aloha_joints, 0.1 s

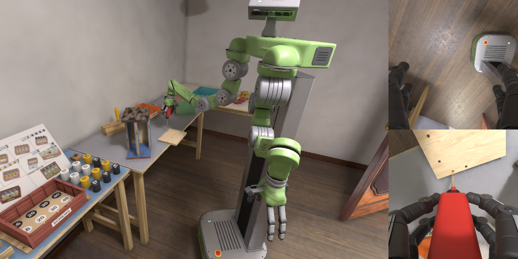R joints 48 11 37 60 142 115 52, 441 -603 978, 16 -18 -97, 75 66 0, 34, tips 19 -24 145, 18 26 145, -18 25 145, -18 -25 145. L joints 72 -52 92 78 105 165 123, 173 473 1066, 0 0 -100, 0 -100 0, 126, tips 18 74 147, 18 -74 147, -18 -74 147, -18 74 147. Torso joints 828. Base. Camera 509 874 1620, -17 -87 -47, -98 17 5
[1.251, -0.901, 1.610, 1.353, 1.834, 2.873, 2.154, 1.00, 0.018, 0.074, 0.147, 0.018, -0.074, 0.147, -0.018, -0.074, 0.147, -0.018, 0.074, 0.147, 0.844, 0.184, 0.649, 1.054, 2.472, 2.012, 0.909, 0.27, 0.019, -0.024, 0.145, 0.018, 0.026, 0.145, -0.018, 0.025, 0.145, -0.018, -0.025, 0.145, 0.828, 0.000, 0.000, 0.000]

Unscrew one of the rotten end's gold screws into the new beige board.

[1.252, -0.900, 1.609, 1.353, 1.835, 2.873, 2.154, 1.00, 0.018, 0.074, 0.147, 0.018, -0.074, 0.147, -0.018, -0.074, 0.147, -0.018, 0.074, 0.147, 0.846, 0.193, 0.628, 1.042, 2.490, 1.990, 0.919, 0.16, 0.018, 0.013, 0.125, 0.018, -0.026, 0.111, -0.018, -0.028, 0.111, -0.018, 0.027, 0.111, 0.828, 0.000, 0.000, 0.000]
